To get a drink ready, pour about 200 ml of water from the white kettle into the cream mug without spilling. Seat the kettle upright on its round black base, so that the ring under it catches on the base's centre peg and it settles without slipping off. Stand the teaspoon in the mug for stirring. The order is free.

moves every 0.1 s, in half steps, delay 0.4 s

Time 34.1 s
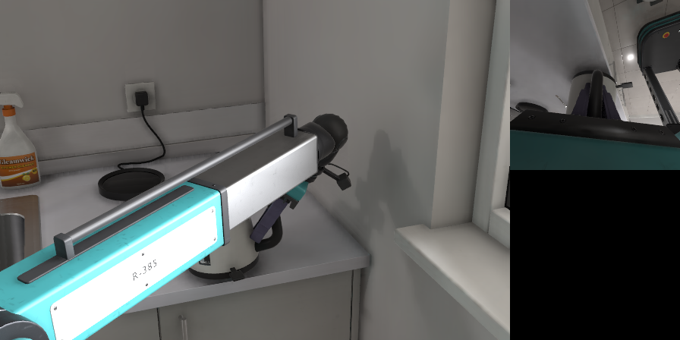C523 R495668565449585510481500402023e517611538

R458454470499486476500
R469458479499490476500
R476462486499494478500
R481468489499496478500
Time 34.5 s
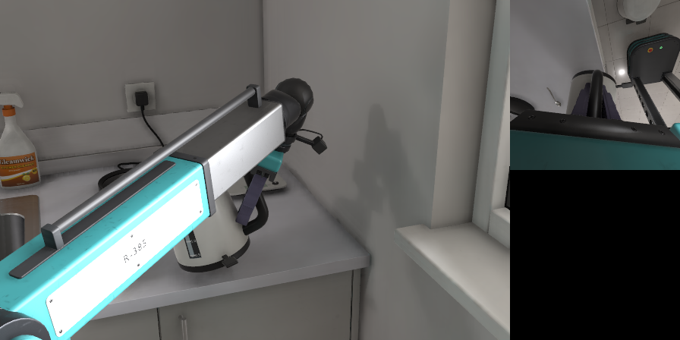C523 R487656558465594503491500400023e502596535

R483472492499498478500
R486474496499498478500
R488474498501500480500
R488476498501500482500
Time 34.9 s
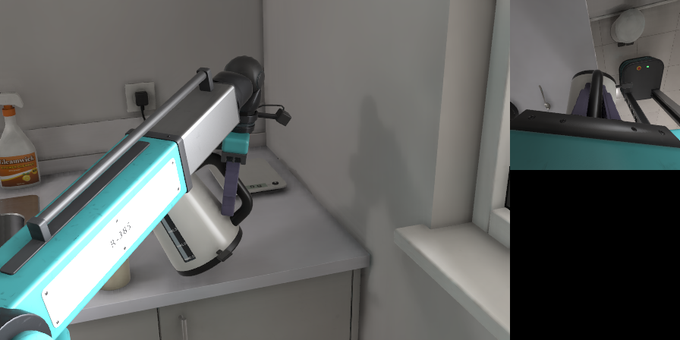C523 R482650554485599501498500400023e481586532

R490482499500500486500
R492486499499500492500
R496488499
hold
